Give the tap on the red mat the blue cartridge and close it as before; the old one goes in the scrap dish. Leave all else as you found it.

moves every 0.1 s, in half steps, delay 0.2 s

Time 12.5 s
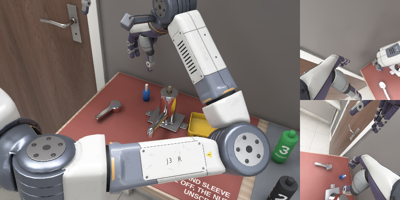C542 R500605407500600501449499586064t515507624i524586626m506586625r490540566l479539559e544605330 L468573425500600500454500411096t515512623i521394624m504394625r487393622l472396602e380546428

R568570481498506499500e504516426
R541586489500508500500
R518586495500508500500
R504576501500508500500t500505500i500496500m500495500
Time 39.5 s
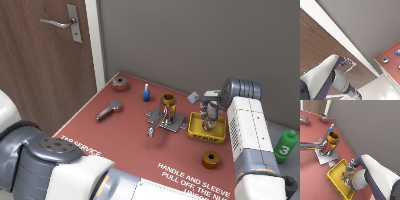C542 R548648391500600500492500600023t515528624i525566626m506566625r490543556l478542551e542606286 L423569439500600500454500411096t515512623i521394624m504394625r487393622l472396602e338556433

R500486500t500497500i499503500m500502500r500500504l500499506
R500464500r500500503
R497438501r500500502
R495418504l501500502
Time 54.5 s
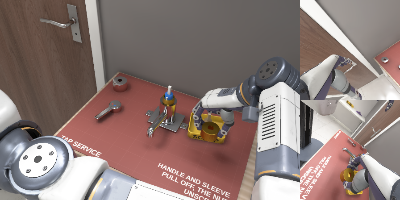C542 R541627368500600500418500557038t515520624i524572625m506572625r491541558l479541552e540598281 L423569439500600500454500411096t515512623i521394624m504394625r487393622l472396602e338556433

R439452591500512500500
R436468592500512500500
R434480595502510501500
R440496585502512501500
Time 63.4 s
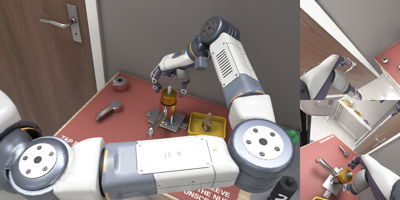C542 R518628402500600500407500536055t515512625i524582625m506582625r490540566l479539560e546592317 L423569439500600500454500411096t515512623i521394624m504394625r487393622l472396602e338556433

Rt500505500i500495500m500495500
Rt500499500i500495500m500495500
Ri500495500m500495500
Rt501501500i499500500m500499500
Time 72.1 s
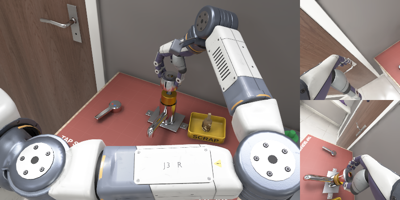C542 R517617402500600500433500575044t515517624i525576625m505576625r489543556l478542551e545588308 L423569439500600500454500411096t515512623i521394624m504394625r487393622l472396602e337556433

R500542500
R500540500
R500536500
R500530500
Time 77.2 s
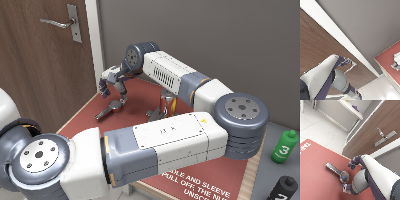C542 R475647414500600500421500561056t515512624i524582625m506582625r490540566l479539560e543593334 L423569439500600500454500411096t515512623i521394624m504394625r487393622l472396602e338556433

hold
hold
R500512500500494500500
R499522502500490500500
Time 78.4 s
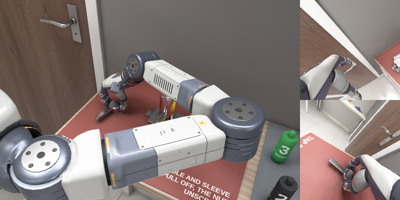C542 R475655414500600500418500557042t515518624i524575626m506575625r490540566l479539560e543597336 L423569439500600500454500411096t515512623i521394624m504394625r487393622l472396602e338556433

Rt500504500i500494500m500495500
Rt500505499i499497499m500497499
Rt501518496i499492498m500492497r500501498l500500498
Rt503531491i498487496m499487495r500500497l501500497
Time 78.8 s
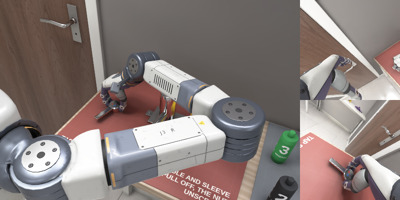C542 R475655414500600500418500557036t515520625i524570626m506570626r490540566l479539560e543597336 L423569439500600500454500411096t515512623i521394624m504394625r487393622l472396602e338556433

Rt503534488i498484495m499485494r500500497
Rt503534488i498482495m499484494r500500497l501501497
Rm500483494r500500497
Rr500500497l500500498
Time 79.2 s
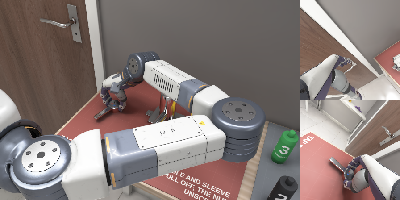C542 R475655414500600500418500557032t516523624i524570625m506570625r490540563l479539557e543597336 L423569439500600500454500411096t515512623i521394624m504394625r487393622l472396602e338556433

Rr500500497l500500498
R500486500
R500464500r500501497l500501498
R504436498500496500500
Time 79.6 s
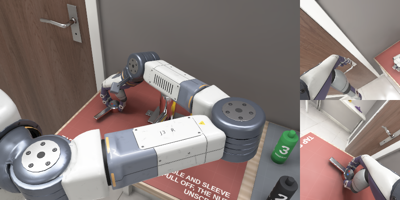C542 R475655414500600500418500557032t515523624i525570625m506569625r490540559l479540554e543597336 L423569439500600500454500411096t515512623i521394624m504394625r487393622l472396602e338556433

R509412497500492500500e500466493
R523400494500488500500r500501499l500501499e503466485
R540398491500486500500e504468476
R559408484500486500500e504474469
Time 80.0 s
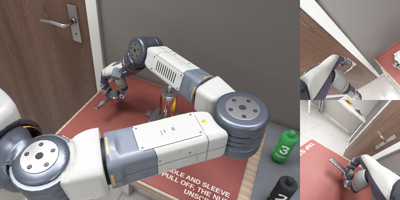C542 R476640413500600500416500554032t515523624i525570625m506569625r490541557l478541552e543592335 L423569439500600500454500411096t515512623i521394624m504394625r487393622l472396602e338556433

R574418480500486500500r499501499l500501499
R585432478500486500500
R593448476500486500500
R602464474497486501500
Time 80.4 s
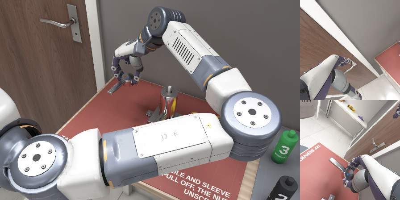C542 R489622410500600501411500546032t515523624i525570625m506569625r490542556l478542551e544587329 L423569439500600500454500411096t515512623i521394624m504394625r487393622l472396602e337556433

R605480472497486501500e503500473
R592496475498486499500
R571510480498486499500
R544514488498490499500
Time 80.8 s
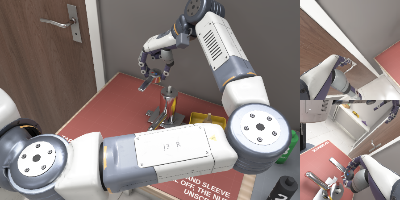C542 R510615404499600500407499536032t515523624i525570625m506569625r489542556l478542551e545587322 L423569439500600500454500411096t515512623i521394624m504394625r487393622l472396602e337556433

R519510496
R504504501501498498500
hold
hold
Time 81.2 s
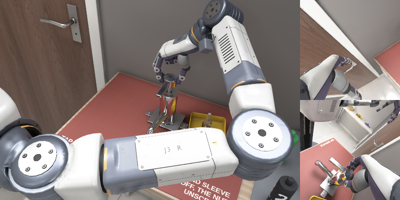C542 R517617402500600500405500531032t515523624i525570625m506569625r489542556l478542551e545589320 L423569439500600500454500411096t515512623i521394624m504394625r487393622l472396602e337556433

R500500500500506500500
R502504501500510500500
R503516499500508500500
R500526500
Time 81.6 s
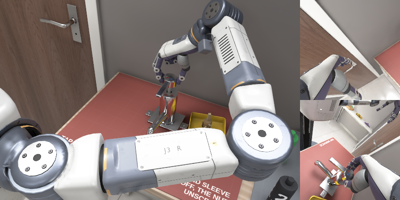C542 R518618402500600500406500533032t515523624i525570625m506569625r489542556l478542551e545589320 L423569439500600500454500411096t515512623i521394624m504394625r487393622l472396602e337556433

R500530500
R500528500
R500520500
hold
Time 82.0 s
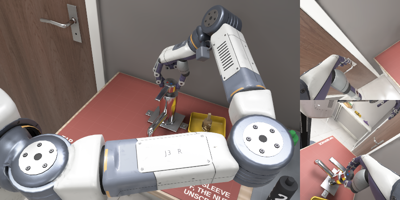C542 R518622402500600500406500535032t516523624i525570625m506569625r489542556l478542551e545591318 L423569439500600500454500411096t515512623i521394624m504394625r487393622l472396602e337556433

hold
hold
R499508497t503539484i496478493m499481492r500501500
R498514496t506552472i495471489m499473487
R498520496t507553470i496469488m499472486
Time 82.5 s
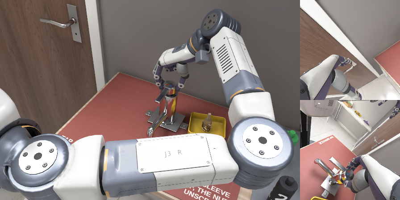C542 R518624402500600501406500535031t515523624i524570625m506569625r490542556l478542551e546592318 L423569439500600500454500411096t515512623i521394624m504394625r487393622l472396602e337556433

R499526497t509555468i498468487m500471485
R500532500m500471486
R500538500
hold
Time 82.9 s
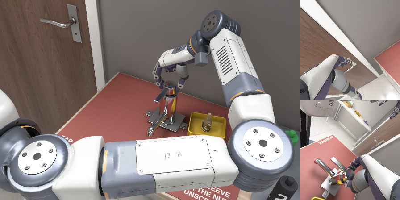C542 R517624402500600502406499535031t514524624i519570625m504569625r490543556l478542551e546592317 L422569439500600500454500411096t515512623i521394624m504394625r487393622l472396602e337556433

R501536498
hold
hold
R501512498e499494504
R501494498
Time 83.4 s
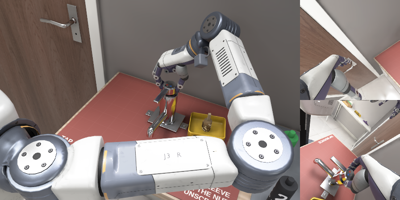C542 R517625402500600503406499535031t514522624i519569625m506568624r490543556l478542551e546592317 L422569439500600500454500411096t515512623i521394624m504394625r487393622l472396602e337556433

R500490500
hold
hold
hold
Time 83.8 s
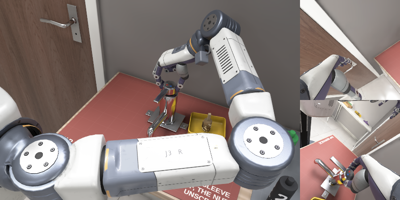C542 R517624402499600501406499535031t515523624i519569625m506568625r490543556l478542551e546591318 L423569439500600500454500411096t515512623i521394624m504394625r487393622l472396602e337556433

hold
R499496497t503532489i501483495m499485494
R499498497t499500500i500499500m500499500
Rt500498500i499502500m500502500
Rt500496500i499504500m501504500
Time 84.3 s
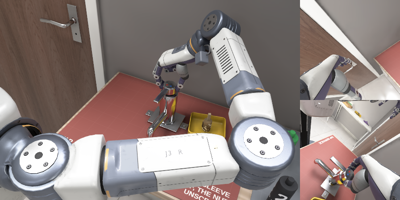C542 R517624402499600501406499535032t515522624i520570625m506568625r490543556l478542551e546591317 L423569439500600500454500411096t515512623i521394624m504394625r487393622l472396602e337556433

Rt501490499i500511500m501510500r500499502l500499501
R500498500t501497500i501505500m500505500r500500503l500500502
R500482500t500489500i502514500m500514500r500500504l501498505
R500460500t500491500m500511500r500499504l501498506
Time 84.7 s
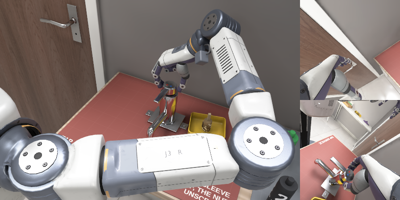C542 R517624402500600500406500535049t515514624i520578625m506576625r490542558l478542552e546591318 L423569439500600500454500411096t515512623i521394624m504394625r487393622l472396602e337556433

R499436497t500493500i503507500r500500504l501499503
R502418494500502500500r500497504l500500502
R512414479500510500500r500498504l500500502e497470491
R522422460500520500500e498474463
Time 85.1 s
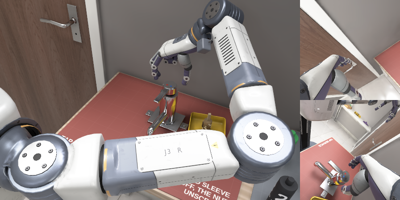C542 R517614402500600500406500535066t515506624i522588625m506587625r490542562l478540557e545589319 L423569439500600500454500411096t515512623i521394624m504394625r487393622l472396602e337556433

R532442437500526500500e500492435
R539462425500526500500e500506425
R537478431499524502500l501499501e497512428
R528484447499522502500e496510442
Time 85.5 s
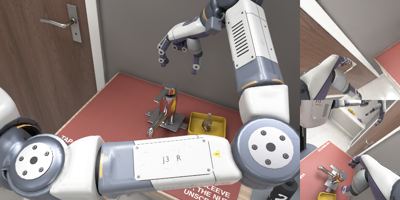C542 R523599390500600501413500550066t515506624i523587625m506587625r490540566l478540559e545585308 L423569439500600500454500411096t515512623i521394624m504394625r487393622l472396602e337556433

R515492471498514499500
R505498489498506499500
hold
hold
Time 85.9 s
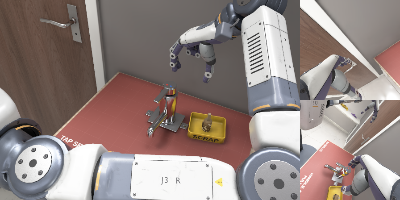C542 R527597383500600500419500559066t515506624i523587625m506587625r490540566l479539559e544587300 L423569439500600500454500411096t515512623i521394624m504394625r487393622l472396602e337556433

hold
hold
hold
hold
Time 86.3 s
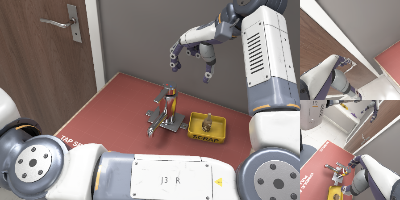C542 R527597383500600500419500559066t515506624i523587625m506587625r490540566l479539559e544587300 L423569439500600500454500411096t515512623i521394624m504394625r487393622l472396602e337556433

hold
hold
hold
hold
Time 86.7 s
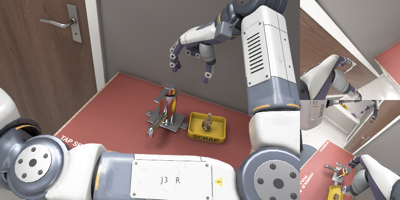C542 R527597383500600500419500559066t515506624i523587625m506587625r490540566l479539559e544587300 L423569439500600500454500411096t515512623i521394624m504394625r487393622l472396602e337556433

done
